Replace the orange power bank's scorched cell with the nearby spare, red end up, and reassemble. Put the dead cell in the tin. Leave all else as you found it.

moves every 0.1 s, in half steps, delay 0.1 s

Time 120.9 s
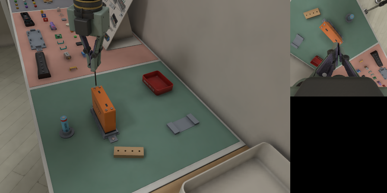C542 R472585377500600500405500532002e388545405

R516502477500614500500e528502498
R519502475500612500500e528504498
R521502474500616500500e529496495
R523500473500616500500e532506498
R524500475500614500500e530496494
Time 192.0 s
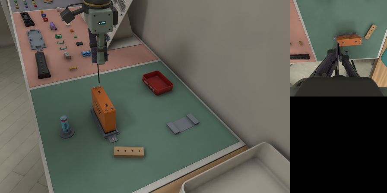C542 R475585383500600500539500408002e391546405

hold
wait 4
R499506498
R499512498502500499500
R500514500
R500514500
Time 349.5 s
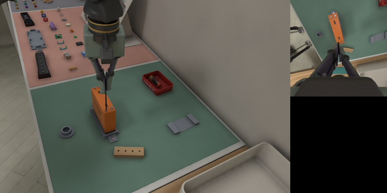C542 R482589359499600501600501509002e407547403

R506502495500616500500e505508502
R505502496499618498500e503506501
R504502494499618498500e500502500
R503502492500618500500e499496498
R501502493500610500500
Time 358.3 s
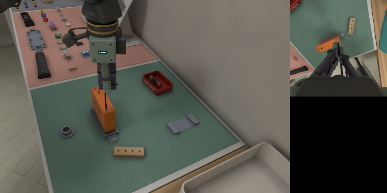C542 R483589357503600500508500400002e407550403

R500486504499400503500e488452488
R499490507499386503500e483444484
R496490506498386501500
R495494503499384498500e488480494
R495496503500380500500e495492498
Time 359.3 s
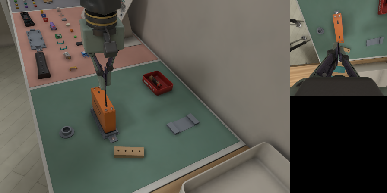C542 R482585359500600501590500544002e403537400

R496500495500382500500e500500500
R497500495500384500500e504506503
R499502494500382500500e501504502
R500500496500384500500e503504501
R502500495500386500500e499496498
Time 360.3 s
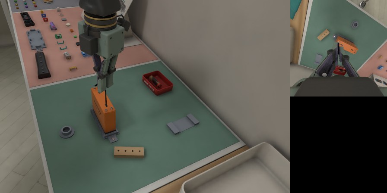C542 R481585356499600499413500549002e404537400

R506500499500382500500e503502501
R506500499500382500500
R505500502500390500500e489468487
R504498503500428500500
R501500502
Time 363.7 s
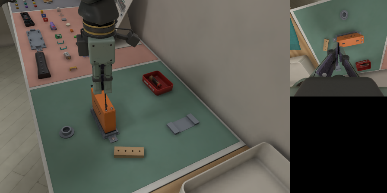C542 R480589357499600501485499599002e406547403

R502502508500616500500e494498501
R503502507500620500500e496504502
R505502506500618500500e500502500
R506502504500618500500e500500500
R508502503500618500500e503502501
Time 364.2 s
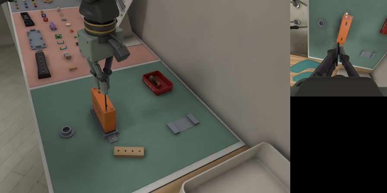C542 R481589359500600501581500559002e405547403

R507502501500616500500e503502501
R509502500499616498500e502500499
R508502498499618498500e507512501
R507502497498618501500e506504499
R507502497498616501500e508502498
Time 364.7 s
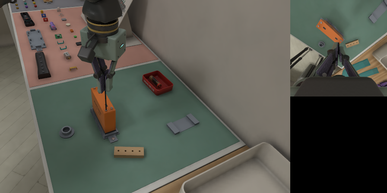C542 R483589359501600500589500455002e406548403

R506502495500616500500e504496498
R504502494500616500500e509508500
R501502493500608500500e504498498
R500502496500568500500e496488497
R499502498500524500500
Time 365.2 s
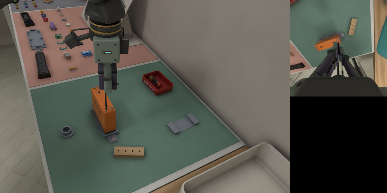C542 R484589358500600500509500400002e408548403

hold
hold
R500494500498486501500
R501488502500468500500
R499486503500434500500
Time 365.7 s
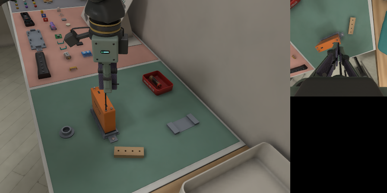C542 R484589358500600499512499401002e407546402

R497488504502402499500
R495488504502388499500
R495488504500384500500e488474493
R495494504499384498500e496502502
R495500503500382500500e496500502
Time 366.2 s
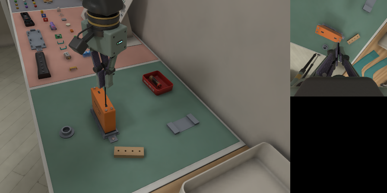C542 R483585358500600501586500450002e404537400

R494500501500382500500e498502501
R493498499500384500500e498502501
R495500498500382500500e496502502
R495500498500384500500e498502501
R496500495500382500500e497496499
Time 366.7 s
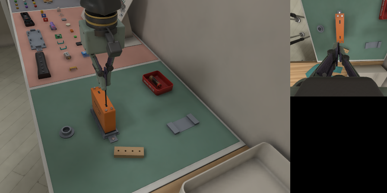C542 R481585359499600501585500553002e403537400

R496500495500382500500e501504502
R497500495500382500500e499496498
R499500494500384500500e500500500
R500500496500382500500e500500500
R502500495500382500500e500498500
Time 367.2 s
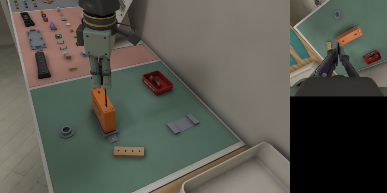C542 R481585357499600500492500600002e403537400

R502500495500382500500e503502501
R504500494500384500500e501496497
R505500496500382500500e502500499
R505500497500380500500e505508502
R506500499500384500500e503502501
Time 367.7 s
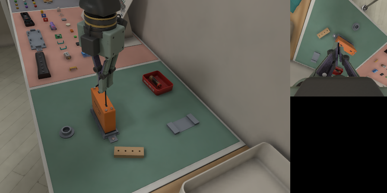C542 R482585356500600499408500539002e403537400

R506500499500384500500e504502500
R506500499500382500500e499492498
R505500502500392500500
R504500503500430500500
R500500500499474498500
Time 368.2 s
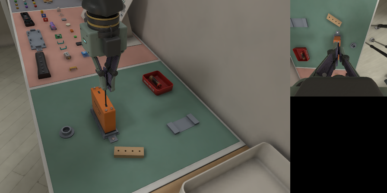C542 R483585356500600499419500442002e404535399

hold
hold
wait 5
R500502500
R497506499501500497500
R497508499
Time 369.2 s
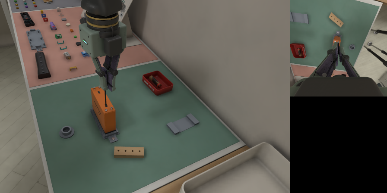C542 R483586356501600499422500438002e403533398

R500506500
R500506500
R500508500502500499500
R500508500
R500506500
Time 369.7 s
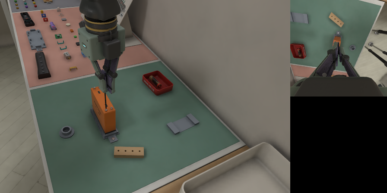C542 R483588356503600500422502438002e402534399

R500508500
R500510500
hold
hold
hold
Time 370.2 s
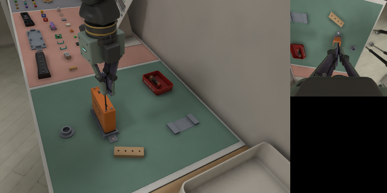C542 R483589356503600500422502438002e402534399

hold
R500502500500512500500
R497502499500530500500
R496502500500564500500e507536514
R496502500500598500500
R494502501500614500500
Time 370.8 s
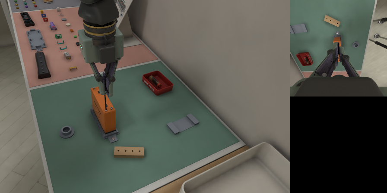C542 R482589356503600499406502467002e402538400

R495502503500618500500
R495502504500618500500
R495502504500618500500e507524505
R498502505500620500500e500502500
R499502507500616500500e500500500
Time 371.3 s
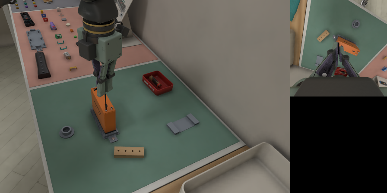C542 R481589357501600497427502569002e405549404

R501502506500618500500e499492498
R501502506500618500500e502496499
R503502505500620500500e501490497
R504502505500618500500e506502499
R506502504499616498500e505498497
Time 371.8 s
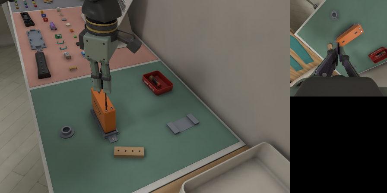C542 R481589358497600498528502596002e405547403

R506502504499618498500e506504499
R505502502499616498500e503494496
R507502501500618500500e508502498
R508502498500618500500e505494497
R507502497500618500500e506502499
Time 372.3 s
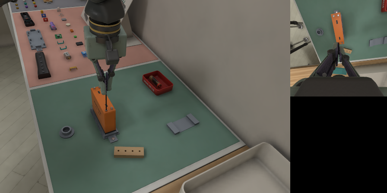C542 R482589359497600501598503520002e407547403

R505502496499618498500e502500499
R505502496499620498500e502502499
R504502494500616500500e503504501
R504502494500616500500e503506501
R501502493500616500500e502512504
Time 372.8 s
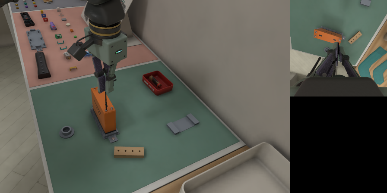C542 R484589358500600503563502422002e408547402

R499502494500610500500e496498500
R500502496500572500500
R499502498500528500500
hold
hold
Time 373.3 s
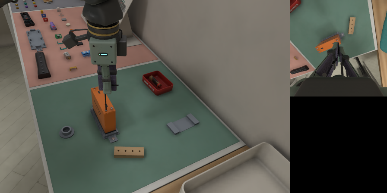C542 R484589357502600502505502400002e408547403

R501502502500478500500
R501500502500458500500
R501494502500466500500
R500488500500480500500
R499486503497450499500e489472492
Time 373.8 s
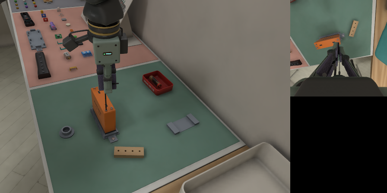C542 R484589357501600502525502403002e407545402

R497488508496410500500e480460490
R497488508496390500500e483470493
R496490506497384499500e491484495
R498494505500384500500e495492498
R497496504500384500500e496492497
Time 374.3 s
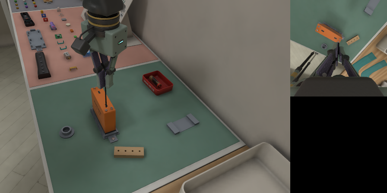C542 R483586359501600501590500457002e404538400

R496498502500386500500e500502500
R498500501500386500500e499498498
R500500500500386500500e503504501
R500498500500386500500e501494497
R500500500500386500500e502498499
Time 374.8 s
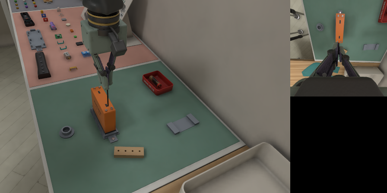C542 R483585359500600501581500559002e404538400

R502500499500386500500e502498499
R504500498500386500500e504502500
R505498496500384500500e506502499
R505498496500384500500e505498497
R505498496500384500500e506502499
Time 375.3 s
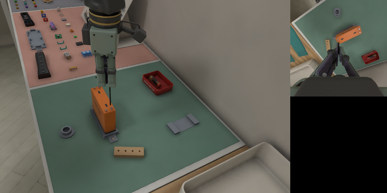C542 R483585358499600500489500599002e404537400

R507500497500382500500e504498498
R508500498500384500500e506502499
R506500499500386500500e505506502
R506500499500384500500e504502500
R506500499500384500500e504504500
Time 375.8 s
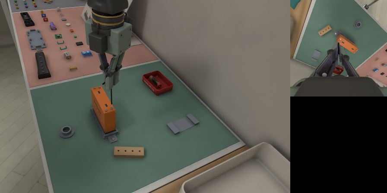C542 R485585358500600499407500537002e406538399

R506500499500386500500e501496497
R506500499500386500500e496478491
R505500502500394500500e498490496
R503500501500430500500
Re502508504
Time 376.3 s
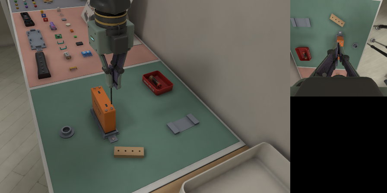C542 R487585358501600499419500441002e406535398

R500500500500496500500
hold
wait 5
R502504499
R502510499501500502500
R502514499
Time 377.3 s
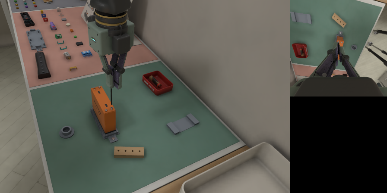C542 R487585358501600499422500438002e407537399

R500514500
R500512500
R500510500
hold
R500502500
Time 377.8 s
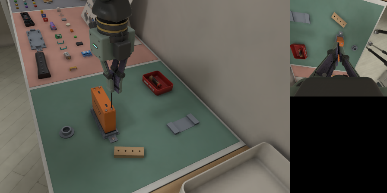C542 R487589358500600499422499438002e407538399

hold
hold
R500502500500512500500
R499502498500528500500
R496502497500564500500
R494502496500598500500
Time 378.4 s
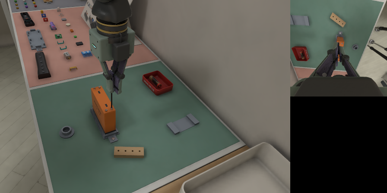C542 R487589358500600500416500446002e408538399

R493502499500614500500e511548514
R494502501498614501500
R492502502498618501500e499518507
R493502503500618500500e495508504
R495502503500618500500e490498503
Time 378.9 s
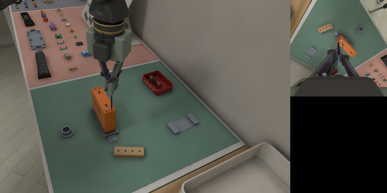C542 R485589357499600500409499541002e409547402

R496502506500618500500e495504503
R496502506500618500500e491494500
R499502507500618500500e495502503
R501502506500616500500e494496501
R502502508500616500500e496504502
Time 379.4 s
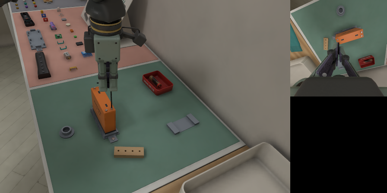C542 R484589359500600501495499600002e408547403

R503502507500616500500e496498500
R505502506500616500500e501506502
R506502504500618500500e500500500
R506502504500616500500e503504501
R507502501500616500500e502498499
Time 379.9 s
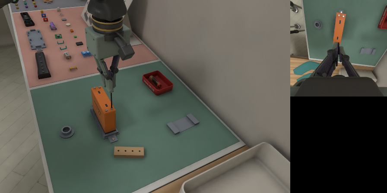C542 R485589361500600501586499551002e407547403

R509502500500616500500e504502500
R508502498500616500500e506504499
R507502497500616500500e504504500
R506502495498618501500e507508501
R506502495498618501500e504498498
